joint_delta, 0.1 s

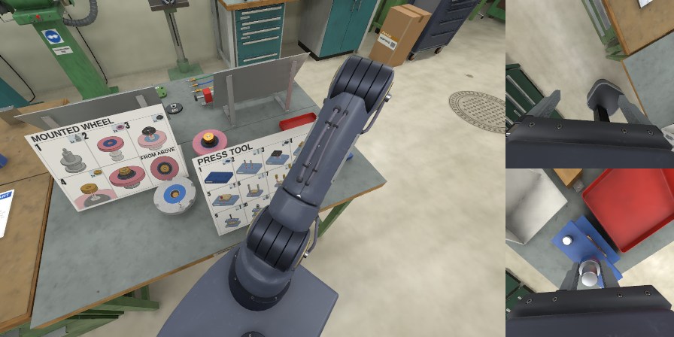R joints 84 30 0 69 -2 62 -110, 110 -731 133, 0 1 -100, 44 -90 -1, 38. L joints 10 6 -22 84 -15 81 -6, 359 478 327, 0 0 -100, 42 -91 0, 110. Torso joints 586. Base. Head -52 55. Camera 16 -58 739, 36 -45 -82, -78 -62 0

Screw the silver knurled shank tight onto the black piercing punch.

R500504500502500493500462 B500500500
